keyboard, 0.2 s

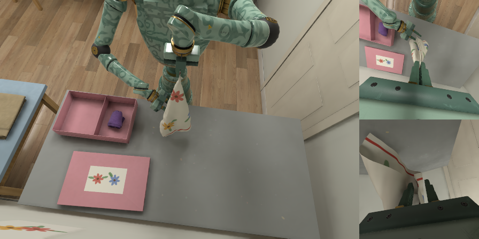R 14 933 491, 81 47 -35, 40 -1 92, 29. L 29 570 453, -1 100 0, 100 1 -6, 3. Base. Camera 1112, 4 90 43, 100 -5 0

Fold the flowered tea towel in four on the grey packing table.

R> d7 f5 s3 x2 L> z2
